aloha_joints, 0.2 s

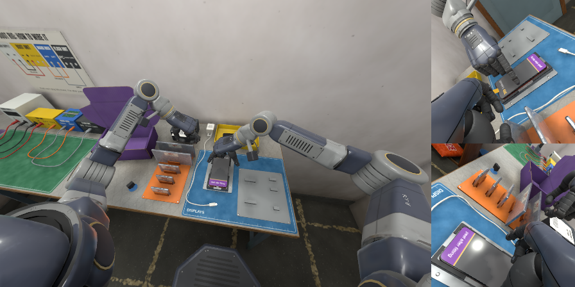R joints 25 79 -86 88 97 -61 -32, 450 33 69, 0 0 -100, 0 100 0, 72, tips 15 -13 123, 15 105 124, 6 43 75, -10 40 66, -22 39 60. L joints 43 65 -53 81 90 -101 -58, 490 183 118, 0 0 -100, 2 100 0, 9, tips 17 -30 106, 17 -64 108, 6 -44 74, -10 -40 66, -21 -39 59. Torso joints 514. Base. Camera 112 12 554, 66 10 -74, 15 -99 0
[0.743, 1.133, -0.925, 1.408, 1.570, -1.765, -1.016, 0.09, 0.017, -0.030, 0.106, 0.017, -0.064, 0.108, 0.006, -0.044, 0.074, -0.010, -0.040, 0.066, -0.021, -0.039, 0.059, 0.441, 1.375, -1.499, 1.533, 1.698, -1.071, -0.567, 0.75, 0.015, -0.013, 0.123, 0.015, 0.105, 0.124, 0.006, 0.043, 0.075, -0.010, 0.040, 0.066, -0.022, 0.039, 0.060, 0.514, 0.000, 0.000, 0.000]

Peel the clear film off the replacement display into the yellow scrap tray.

[0.743, 1.133, -0.926, 1.408, 1.570, -1.765, -1.016, 0.09, 0.017, -0.030, 0.106, 0.017, -0.064, 0.108, 0.006, -0.044, 0.075, -0.010, -0.040, 0.066, -0.021, -0.039, 0.059, 0.443, 1.383, -1.505, 1.539, 1.674, -1.055, -0.503, 0.54, 0.015, 0.000, 0.124, 0.015, 0.088, 0.126, 0.006, 0.043, 0.074, -0.010, 0.040, 0.066, -0.022, 0.039, 0.060, 0.514, 0.000, 0.000, 0.000]
